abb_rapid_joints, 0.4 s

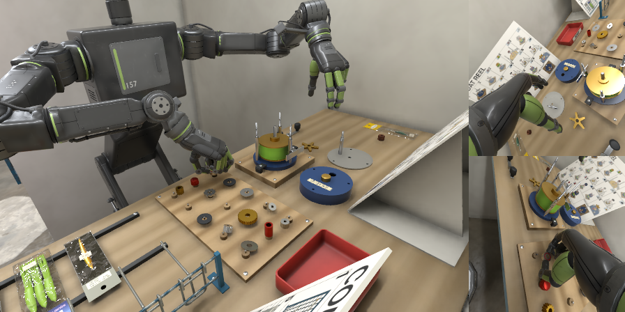R joints 79 36 -91 115 -122 55 -143, 433 -14 26, -1 0 -100, 64 77 0, 7, tips 18 31 106, 18 62 108, 6 44 65, -10 41 58, -21 40 53. L joints 76 60 -58 98 80 -75 9, 536 291 172, -1 0 -100, -91 42 1, 94, tips 15 8 124, 24 -101 125, 6 -102 125, -10 -40 66, -22 -39 59. Torso joints 358. Base. Camera 920 -343 408, -67 55 -49, 66 75 -7
T_ROB_R: MoveAbsJ [78.7,35.9,-91.2,114.9,-122.2,55.3,-143.4], vmax, fine, tool0;
T_ROB_R: g_MoveTo 7.3;
T_ROB_R: Set_thumb [17.9,30.7,106.4];
T_ROB_R: Set_index [18.1,62.1,108.3];
T_ROB_R: Set_middle [6.2,43.9,64.8];
T_ROB_R: Set_ring [-9.6,41.0,58.5];
T_ROB_R: Set_little [-21.5,40.4,52.9];
T_ROB_L: MoveAbsJ [76.3,60.1,-57.6,97.6,79.6,-75.0,9.2], vmax, fine, tool0;
T_ROB_L: g_MoveTo 94.5;
T_ROB_L: Set_thumb [15.4,8.0,124.3];
T_ROB_L: Set_index [23.9,-101.4,125.1];
T_ROB_L: Set_middle [6.2,-101.6,125.2];
T_ROB_L: Set_ring [-10.1,-40.3,65.9];
T_ROB_L: Set_little [-21.8,-39.4,59.1];
Set_torso [358.0];
Set_base [0.0,0.0,0.0];

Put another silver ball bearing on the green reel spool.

T_ROB_R: MoveAbsJ [84.2,30.9,-87.6,113.8,-118.6,62.5,-137.4], vmax, fine, tool0;
T_ROB_R: g_MoveTo 0.0;
T_ROB_R: Set_thumb [17.9,32.6,105.1];
T_ROB_R: Set_index [18.8,58.2,106.3];
T_ROB_R: Set_middle [6.2,44.9,64.0];
T_ROB_R: Set_ring [-10.6,41.9,57.6];
T_ROB_R: Set_little [-21.2,40.5,52.7];
T_ROB_L: g_MoveTo 94.8;
T_ROB_L: Set_thumb [15.5,8.1,124.4];
T_ROB_L: Set_index [23.9,-102.3,125.3];
T_ROB_L: Set_middle [6.3,-101.7,125.2];
T_ROB_L: Set_ring [-10.1,-40.4,65.4];
T_ROB_L: Set_little [-21.6,-39.4,59.1];
Set_base [0.0,0.2,0.0];
